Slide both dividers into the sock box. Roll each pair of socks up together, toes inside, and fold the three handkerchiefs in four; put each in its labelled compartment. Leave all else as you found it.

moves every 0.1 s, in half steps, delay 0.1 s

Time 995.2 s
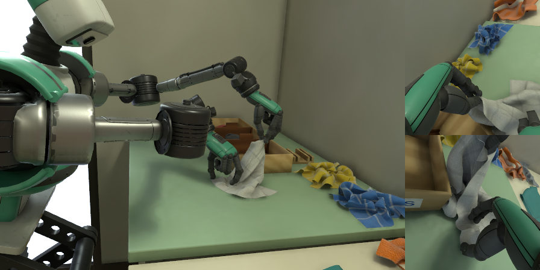C516 R523592469500600500589500454048t515515624i523578626m506578626r490540566l479539559e495539396 L551564476500600500402500520000t514462625i525453625m505451625r490457556l478459551e457539520

hold
hold
R500508500500500500500
R500508500498500499500
hold
hold
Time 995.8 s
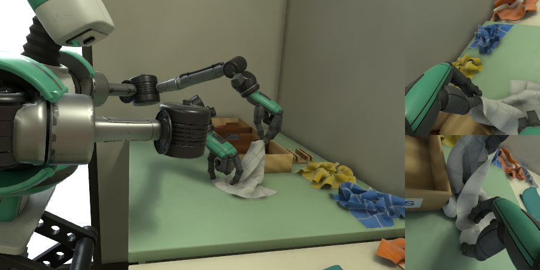C516 R523592469501600500589499453048t515515624i524578625m506578625r490540566l479539559e495539396 L551563476500600500402500520000t514462625i525453625m505451625r490457556l478459551e457539520

Rm500502500
hold
Rt500500501
Rm500502501
Ri499500501
hold
Rt501499500
hold
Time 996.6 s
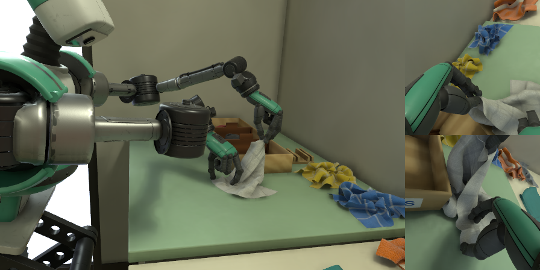C516 R523592469501600500588499453048t515516625i524578626m506579625r490540566l479539559e495539396 L551564476500600500402500520000t514462625i525453625m505451625r490457556l478459551e457539520

hold
Ri500500499
Rm500501500
hold
hold
hold
